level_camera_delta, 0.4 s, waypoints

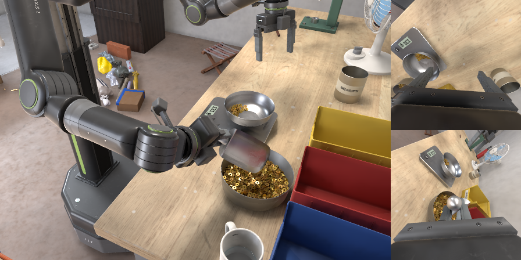R 56 476 542, 58 47 67, 62 -79 2, 17. L 248 469 936, 10 98 -18, 88 0 48, 110. Camera 644, 0 64 77, 100 0 0

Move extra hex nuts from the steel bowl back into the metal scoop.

R482495506438459482483 L500500500
